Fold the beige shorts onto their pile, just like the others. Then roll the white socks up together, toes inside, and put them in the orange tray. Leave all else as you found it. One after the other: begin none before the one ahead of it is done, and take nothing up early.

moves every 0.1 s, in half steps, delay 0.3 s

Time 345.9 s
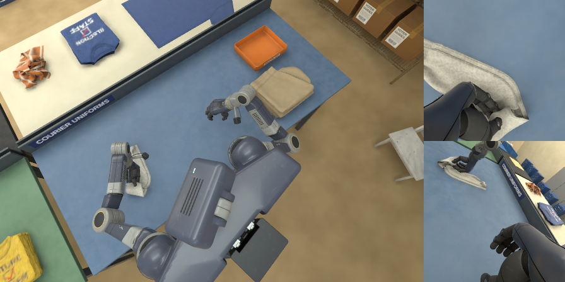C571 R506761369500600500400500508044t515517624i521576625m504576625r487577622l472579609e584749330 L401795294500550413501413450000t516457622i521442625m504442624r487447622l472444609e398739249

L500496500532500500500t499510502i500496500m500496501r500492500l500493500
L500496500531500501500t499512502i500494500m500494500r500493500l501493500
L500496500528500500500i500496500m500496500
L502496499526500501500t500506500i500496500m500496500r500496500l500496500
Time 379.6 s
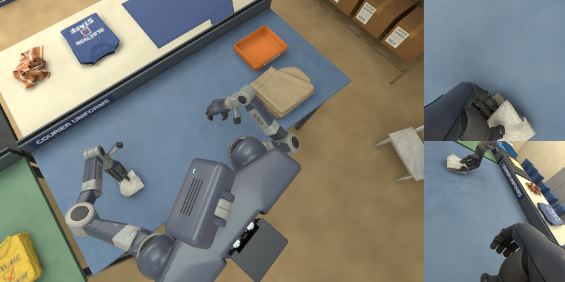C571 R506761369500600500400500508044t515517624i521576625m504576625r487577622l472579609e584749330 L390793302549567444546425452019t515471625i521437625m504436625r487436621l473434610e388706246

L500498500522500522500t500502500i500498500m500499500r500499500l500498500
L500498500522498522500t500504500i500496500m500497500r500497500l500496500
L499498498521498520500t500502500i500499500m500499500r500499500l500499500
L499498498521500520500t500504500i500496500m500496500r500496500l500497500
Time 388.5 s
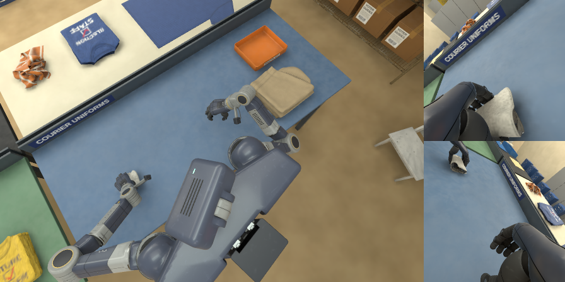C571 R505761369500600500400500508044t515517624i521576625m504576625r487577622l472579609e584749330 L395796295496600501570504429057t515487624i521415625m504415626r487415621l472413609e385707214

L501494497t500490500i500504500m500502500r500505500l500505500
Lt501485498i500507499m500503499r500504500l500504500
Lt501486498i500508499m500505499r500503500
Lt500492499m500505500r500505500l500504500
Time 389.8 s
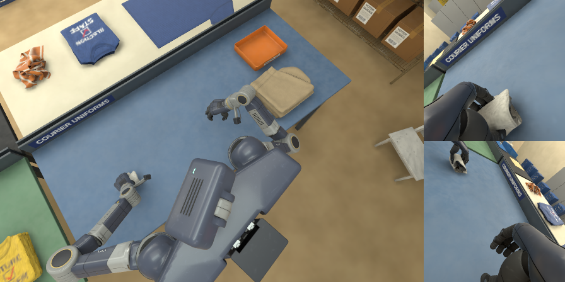C571 R505761369500600500400500508044t515517624i521576625m504576625r487577622l472579609e583749330 L395795295496600501570504429034t515476624i521427625m504427625r487431622l472429609e385705215

L499500498493498492500
L498498501488500488500
L499496503487500487500
L497496502486500485500l500501500
L498496501485500483500e503462533
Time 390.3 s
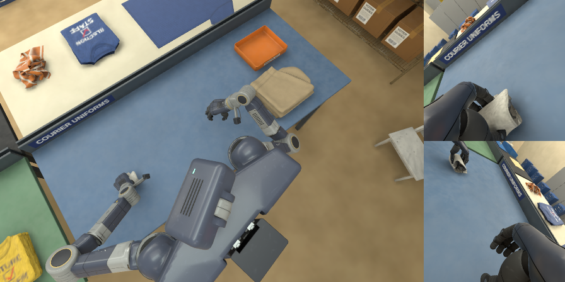C571 R505761369500600500400500508044t515517624i521576625m504576625r487577622l472579609e583749330 L395795295498600499571500430033t515476624i521428625m504427625r487432622l472430609e385703216

L497496502483500482500
L497498502483500482500
L497498502482500481500
L497496502481500479500
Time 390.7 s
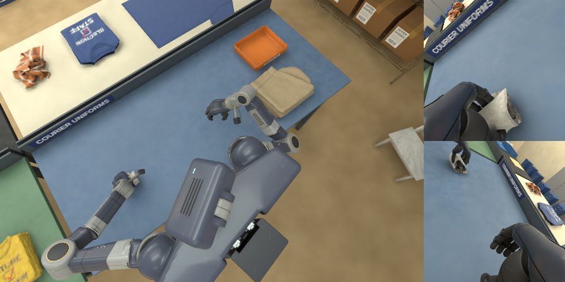C571 R505761369500600500400500508044t515517624i521576625m504576625r487577622l472579609e583749330 L395794295511598486570482431033t515476624i521428625m504427625r487432622l472431609e385694223

L495496503478500478500
L498498504478500478500e500510532
L498498504478500478500
L496498505477502476500
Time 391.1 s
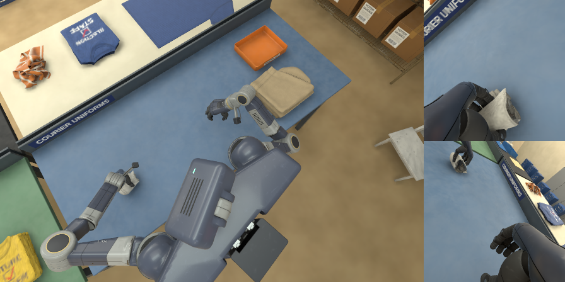C571 R506761369500600500400500508044t515517624i521576625m504576625r487577622l472579609e584749330 L394794296524594474567465434033t515476624i521428625m504427625r487432622l472431609e386692227

L497498502477502476500
L497498502478502478500
L495500503478502478500
L496500505478502478500
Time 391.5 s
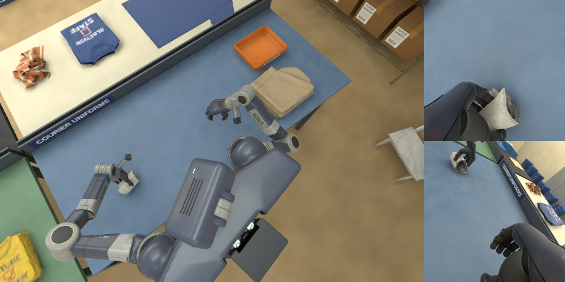C571 R506761369500600500400500508044t515517624i521576625m504576625r487577622l472579609e584749330 L394793296539582458558443442033t515476624i521428625m504427625r487432622l472431609e386696234

L498500504478502478500
L497498502478502478500e516532555
L497500502479502480500
L497500502480502482500
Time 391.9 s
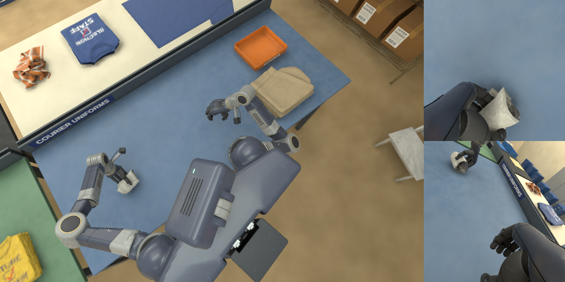C571 R506761369500600500400500508044t515517624i521576625m504576625r487577622l472579609e584749330 L393792297552564443545423454033t515476624i521428625m504427625r487432622l472431609e388705245

L498500501483502482500
L498500501483502482500
L498500501484502484500
L498502501485502486500
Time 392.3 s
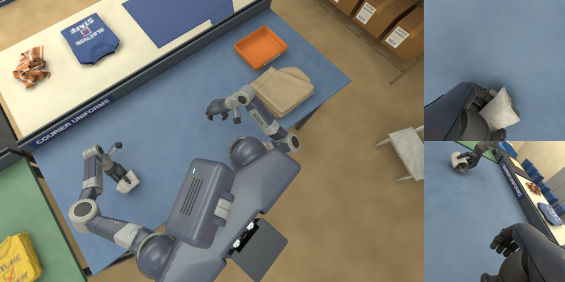C571 R506761369500600500400500508044t515517624i521576625m504576625r487577622l472579609e584749330 L393792298560545434531411467033t515476624i521428625m504427625r487432622l472431609e392713256

L499500498487502489500
L502500496491500493500
L501498495496500498500
hold
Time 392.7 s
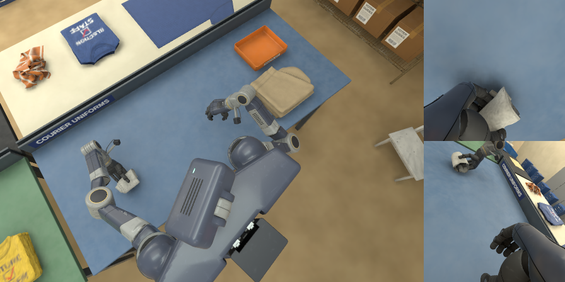C571 R506761369500600500400500508044t515517624i521576625m504576625r487577622l472579609e584749330 L392791298563531429521405476033t515476624i521428625m504427625r487432622l472431609e399720266

hold
hold
hold
hold
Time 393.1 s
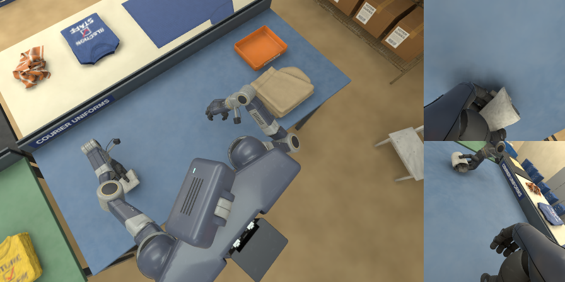C571 R506761369500600500400500508044t515517624i521576625m504576625r487577622l472579609e584749330 L392791298564526428518404480033t515476624i521428625m504427625r487432622l472431609e404723270

hold
hold
L503498494
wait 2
L501498497
hold
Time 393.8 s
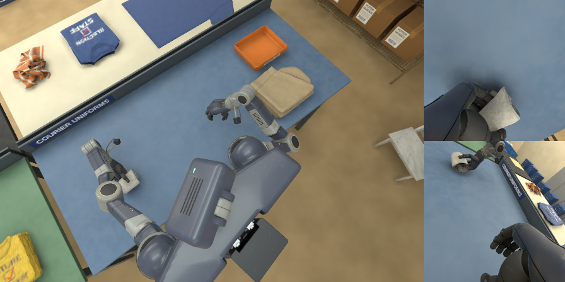C571 R506761369500600500400500508044t515517624i521576625m504576625r487577622l472579609e584749330 L392791298564526428518404481033t515476624i521428625m504427625r487432622l472431609e403723269

L501498497499500498500
hold
hold
hold
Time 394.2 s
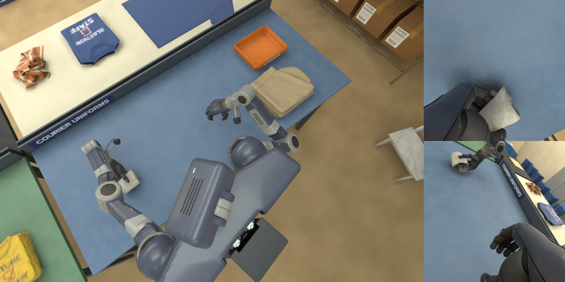C571 R506761369500600500400500508044t515517624i521576625m504576625r487577622l472579609e584749330 L392791298564526428518404481033t515476624i521428625m504427625r487432622l472431609e403723270

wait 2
L502498496
hold
L501498497502500503500t500501500
L499498498507498508500t500504500i500497500m500498500r500496500l500495501
L497498499513496511500t500508500i500494500m500494500r500490500l500489501
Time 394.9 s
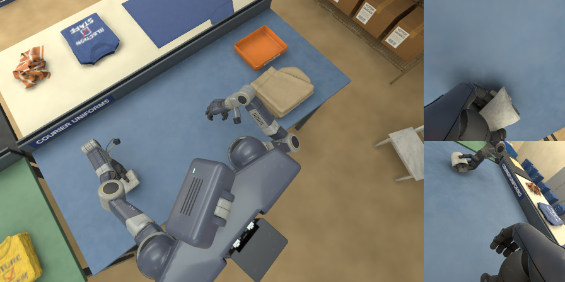C571 R506761369500600500400500508044t515517624i521576625m504576625r487577622l472579609e584749330 L392791298564526428517403481033t515476624i521428625m504427625r487432622l472431609e405724271

L496498500515498514500t500510500i500492500m500492500r500489500l501487500e464458454
L497498502516498516500r500490500
L498496504516500516500r500495500
L496496505518500515500
